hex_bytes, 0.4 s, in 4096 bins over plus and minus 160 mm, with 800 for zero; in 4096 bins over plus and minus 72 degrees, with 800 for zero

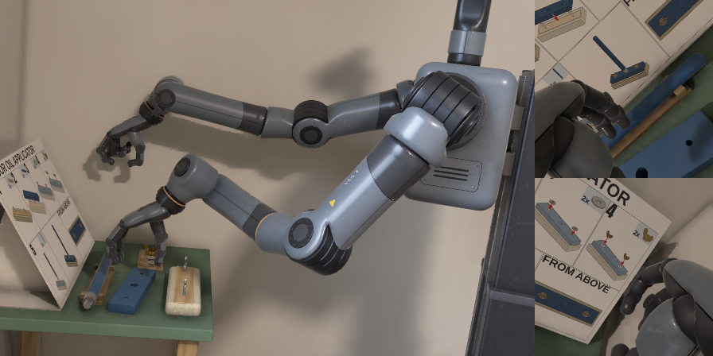R -327 306 1520, 1 100 -1, -100 1 9, 17, tips 17 23 108, 26 70 108, 6 44 75, -13 40 67. L -224 449 1273, 1 100 0, 100 -1 -3, 67, tips 17 -5 123, 27 -88 125, 6 -88 125, -16 -88 121. Base. Camera 527, 2 19 98, 99 -11 0

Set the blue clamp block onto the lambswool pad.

800800800800800800D1780080080080080080080080080080080080081080696B8007FF7F24D7800800800800800800800800800800800800800800800
